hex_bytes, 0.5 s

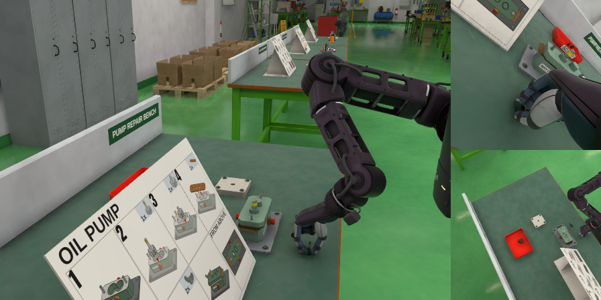R 184 513 777, 0 100 0, -91 0 42, 9, tips 12 28 104, 20 48 105, 5 49 105, -8 34 55, -18 33 49. Base. Camera 1375, 0 34 94, 100 -1 0

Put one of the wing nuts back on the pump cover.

7FF802784800800800FFF8017F28058008008008017F87F18017FF7DF7FB8017EC800800800
